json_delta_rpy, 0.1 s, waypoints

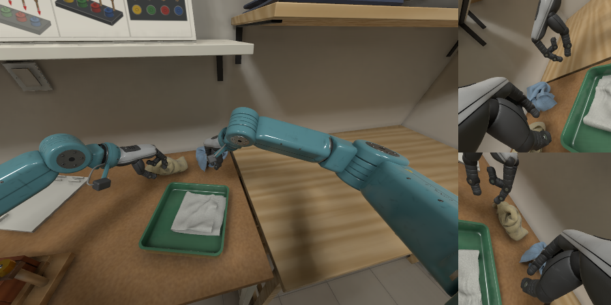R 592 -49 143, 5 2 -100, 91 41 6, 1, tips 16 34 123, 17 56 124, 6 43 73. L 602 134 142, 17 -19 -97, -62 74 -26, 15, tips 15 -26 124, 15 -68 125, 6 -44 74. Base. Head -12 38. Camera 203 -18 498, 77 -16 -62, -21 -98 0

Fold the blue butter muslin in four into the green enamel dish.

{"right": {"position": {"x": 34.0, "y": 7.2, "z": -9.3}, "rotation": {"roll": 0.0, "pitch": -0.1, "yaw": -2.0}, "grip": 0.08, "thumb": {"thumb_x": -0.2, "thumb_y": -4.4, "thumb_z": 1.0}, "index": {"index_x": -1.0, "index_y": 7.0, "index_z": 1.8}, "middle": {"middle_x": 0.1, "middle_y": 0.0, "middle_z": 1.4}}, "left": {"position": {"x": 0.0, "y": 0.1, "z": 0.3}, "thumb": {"thumb_x": 0.0, "thumb_y": -0.1, "thumb_z": 0.0}, "index": {"index_x": 0.1, "index_y": 0.4, "index_z": 0.2}, "middle": {"middle_x": 0.0, "middle_y": -0.1, "middle_z": 0.2}}, "head": {"pan": -0.1, "tilt": 0.0}}
